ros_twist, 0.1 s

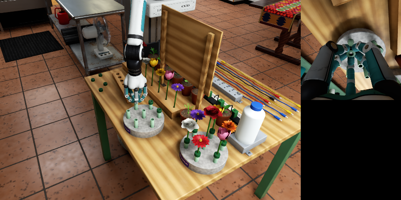R 489 -372 905, 0 0 -100, 97 23 0, 17, tips 0 -17 146, 16 -6 147, 10 13 147, -9 13 146, -15 -5 147. Base. Camera 1276 -750 1578, -68 40 -61, 50 87 1

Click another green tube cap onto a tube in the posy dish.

twist: {linear: {x: -0.006, y: 0.000, z: -0.053}, angular: {x: 0.00, y: 0.00, z: 0.00}}
gripper: {position: 0.002}
thumb: {thumb_x: 0.000, thumb_y: 0.000, thumb_z: 0.000}
index: {index_x: 0.000, index_y: 0.000, index_z: 0.000}
middle: {middle_x: 0.000, middle_y: 0.000, middle_z: 0.000}
ring: {ring_x: 0.000, ring_y: 0.000, ring_z: 0.000}
little: {little_x: 0.000, little_y: 0.000, little_z: 0.000}
cmd_vel: {linear: {x: 0.000, y: 0.000}, angular: {z: 0.00}}
